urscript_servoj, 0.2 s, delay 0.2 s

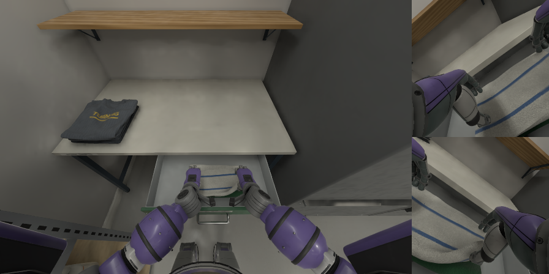R joints -5 30 -35 104 -26 -44 62, 330 -158 771, 20 0 -98, 98 -1 20, 59, tips 15 10 125, 21 84 126, 4 84 125, -13 84 122. L joints -1 14 -43 98 -37 -52 61, 331 44 771, 20 0 -98, -98 0 -20, 55, tips 14 -12 124, 21 -82 125, 4 -82 125, -13 -83 122. Torso joints 540. Base. Head 0 52. Camera 78 0 1428, 62 0 -78, 0 -100 0
servoj([-0.0872, 0.5281, -0.6116, 1.8176, -0.4484, -0.7622, 1.0792]) # right
rq_move(99) # right
set_thumb([0.015, 0.010, 0.125]) # right
set_index([0.021, 0.084, 0.126]) # right
set_middle([0.004, 0.084, 0.125]) # right
set_ring([-0.013, 0.084, 0.122]) # right
servoj([-0.0117, 0.2518, -0.7466, 1.7148, -0.6378, -0.9030, 1.0668]) # left
rq_move(109) # left
set_thumb([0.014, -0.012, 0.124]) # left
set_index([0.021, -0.082, 0.125]) # left
set_middle([0.004, -0.082, 0.125]) # left
set_ring([-0.013, -0.083, 0.122]) # left
set_torso([0.540])
set_base([0.000, 0.000, 0.0000])
set_head([0.0013, 0.8997])

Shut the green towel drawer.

servoj([-0.0850, 0.5371, -0.6161, 1.8327, -0.4218, -0.7823, 1.0651]) # right
rq_move(68) # right
set_thumb([0.015, 0.004, 0.125]) # right
set_index([0.021, 0.089, 0.126]) # right
set_middle([0.004, 0.090, 0.125]) # right
set_ring([-0.013, 0.090, 0.122]) # right
rq_move(108) # left
set_thumb([0.015, -0.012, 0.124]) # left
